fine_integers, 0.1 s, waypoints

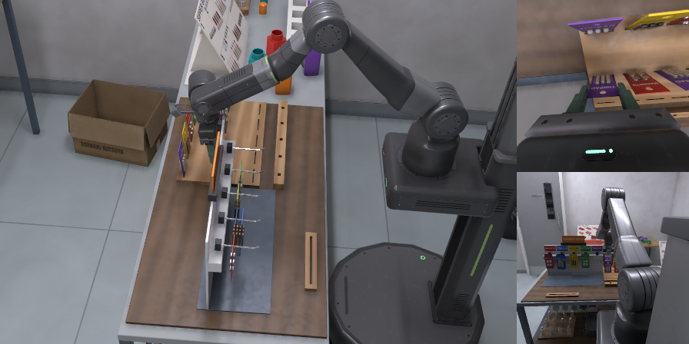R 667 41 105, -14 0 -99, 1 -100 0, 55. Base. Camera 491 1485 1375, 3 -73 -68, -100 -7 4
66724,4112,10473,-31324,-191,2243,5472,0,0,0

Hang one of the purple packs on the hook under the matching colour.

69413,2246,17639,-31327,-192,2205,4980,9,-27,3
